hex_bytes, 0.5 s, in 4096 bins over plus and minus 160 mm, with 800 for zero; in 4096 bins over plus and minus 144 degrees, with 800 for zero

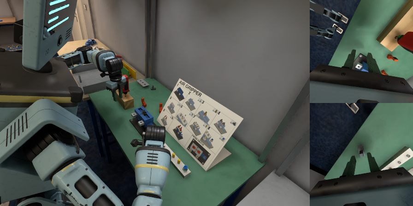R 15 666 436, -1 100 0, 8 0 100, 34. L -201 575 841, 0 100 0, 58 0 81, 34. Base. Camera 1578, 2 58 81, 100 -3 0

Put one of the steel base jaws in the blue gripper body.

7F6804960800800804AFE800800800800800800B0E800800800
